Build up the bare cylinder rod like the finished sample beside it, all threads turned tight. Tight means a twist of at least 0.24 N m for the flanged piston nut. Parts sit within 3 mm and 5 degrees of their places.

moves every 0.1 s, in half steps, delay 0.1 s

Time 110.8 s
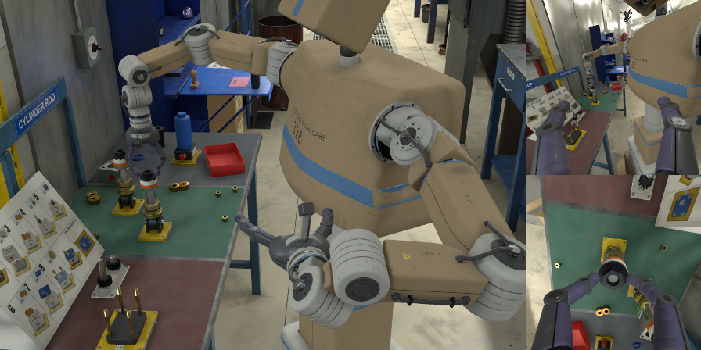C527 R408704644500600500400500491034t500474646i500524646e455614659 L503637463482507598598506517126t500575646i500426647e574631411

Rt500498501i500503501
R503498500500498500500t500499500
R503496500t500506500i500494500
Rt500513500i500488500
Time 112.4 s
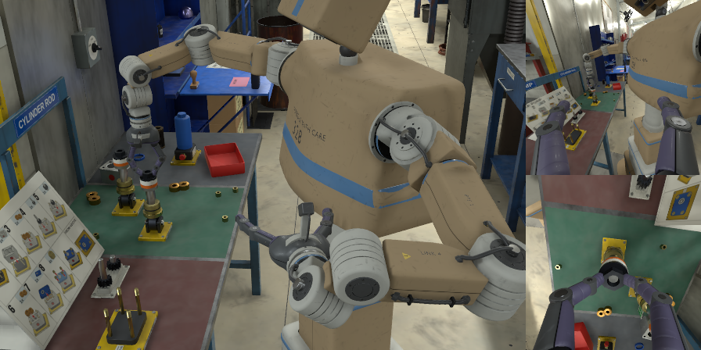C527 R408704644500600499400500507023t500480645i500519646e455615659 L503637463482507598598506517126t500575646i500426647e574631411

hold
hold
R503496500500512500500
R503496500500520500500
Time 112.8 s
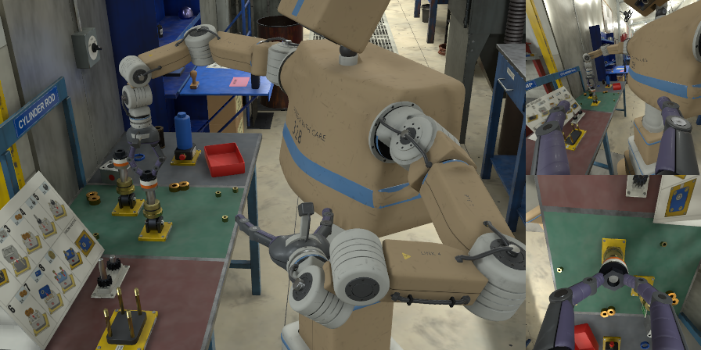C527 R408704644500600499401500511023t500480645i500520646e455615659 L503637463482507598598506517126t500575646i500426647e574631411

R503496500500524500500
R503496500500524500500
hold
R501496501500508500500
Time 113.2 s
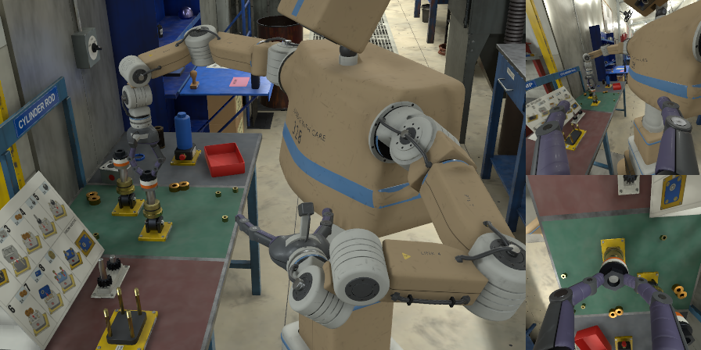C527 R408704644500600499403500523023t500480645i500520646e455616659 L503637463482507598598506517126t500575646i500426647e574631411

hold
hold
R503496500500512500500
R503496500500520500500
R503496500500524500500
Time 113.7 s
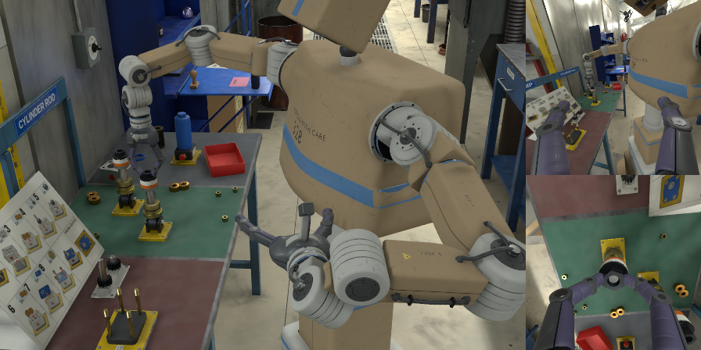C527 R408704644500600499404500527024t500480645i500520646e455616659 L503637463482507598598506517126t500575646i500426647e574631411

R503496500500522500500
R503496500500516500500
hold
hold
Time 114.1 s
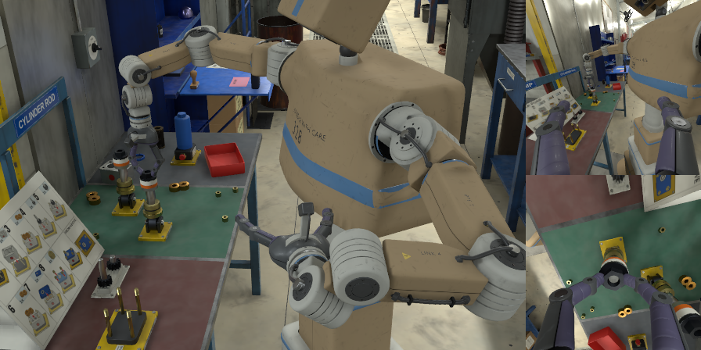C527 R408704644500600499407500537024t500480645i500520646e455616659 L503637463482507598598506517126t500575646i500426647e574631411

R503494500t500524489i500465482
Rt500509497i500487496
R503492500t500499500i500501500
R503488500
R503474500t500498500i500502500e497484500
R504456499t500496500i500504500e501472501
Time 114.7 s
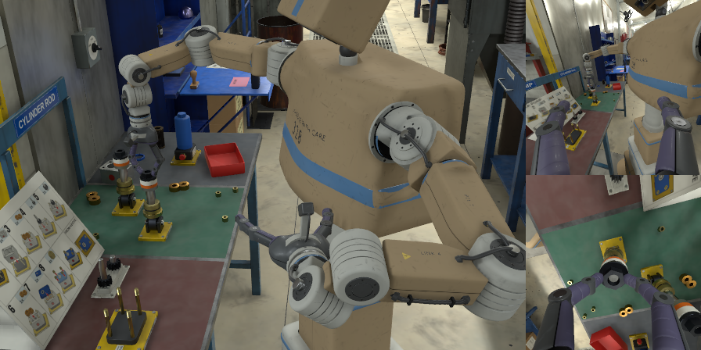C527 R408703644500600499407500538029t500477646i500523647e456616660 L503637463482507598598506517126t500575646i500426647e574631411

R516438496t500483500i500517500e508466506
R530428491t500481500i500520500e517462512
R549432485e528462521
R562446481e534464525
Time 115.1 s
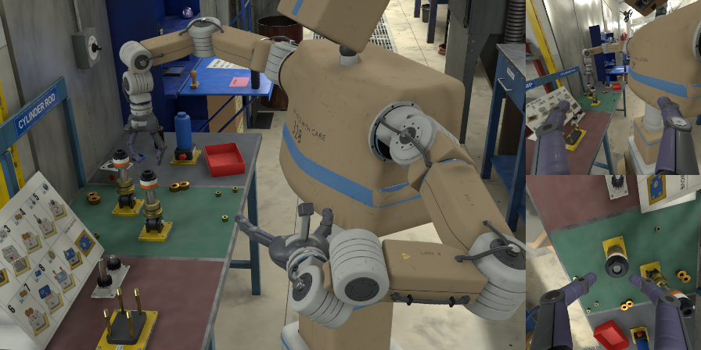C527 R410692643500600499408500539055t500463646i500535647e458609662 L503637463482507598598506517126t500575646i500426647e574631411

R559460481e529470519
R546472485i500501500e518476511
R527486491e508484503
hold
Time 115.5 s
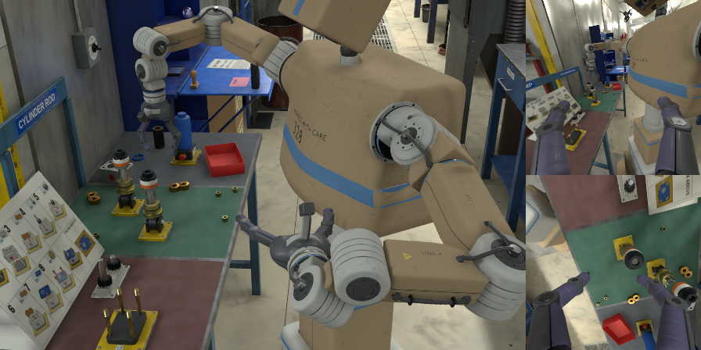C527 R422683639499600499408500539069t500457646i500543647e465603667 L504637463482507598598506517126t500575646i500426647e573631411

hold
R503496503
hold
hold
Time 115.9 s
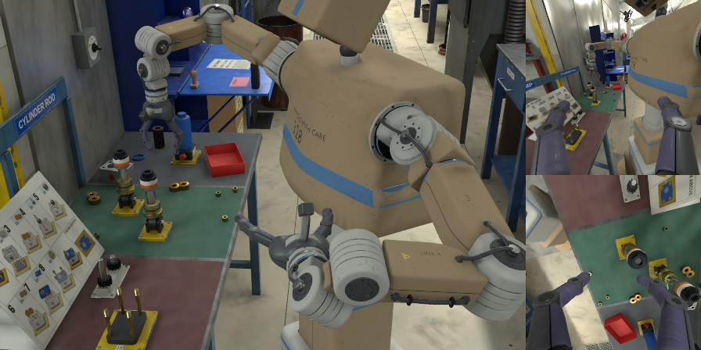C527 R422683639500600499408500539069t500457646i500543647e465603667 L503637463482507598598506517126t500575646i500426647e573631411

R503498500
hold
hold
hold
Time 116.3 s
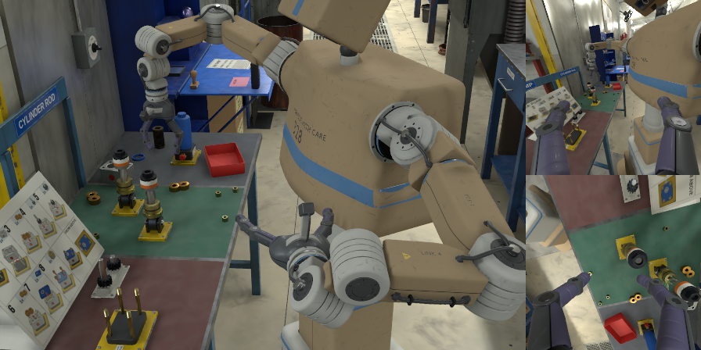C527 R422683639500600499408500539069t500457646i500543647e465603667 L504637463482507598598506517126t500575646i500426647e574631411

hold
hold
hold
hold
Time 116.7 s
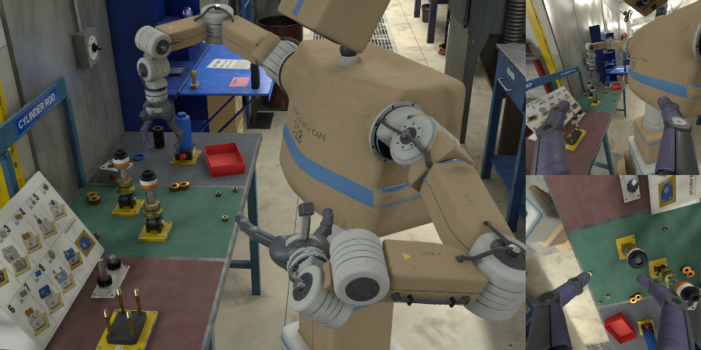C527 R422683639500600499408500539069t500457646i500543647e465603667 L504637463482507598598506517126t500575646i500426647e574631411

done
